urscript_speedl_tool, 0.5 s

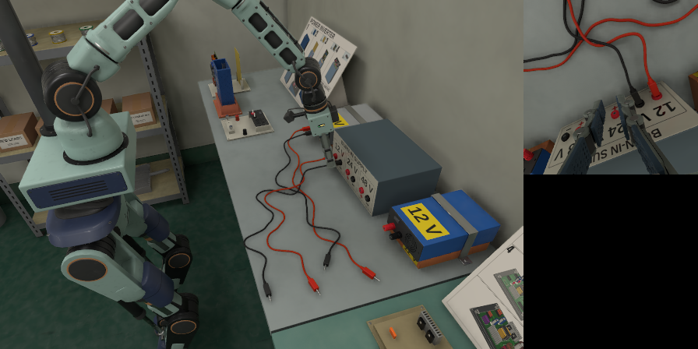R 162 631 845, 25 97 1, -3 0 100, 22. Base. Camera 731, -4 63 78, 100 7 0

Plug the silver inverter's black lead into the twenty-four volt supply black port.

speedl(in_tool([0.016, -0.105, -0.004, 0.19, -0.02, 0.71]), a=5)
rq_move(214)
set_base([0.000, 0.000, 0.000])
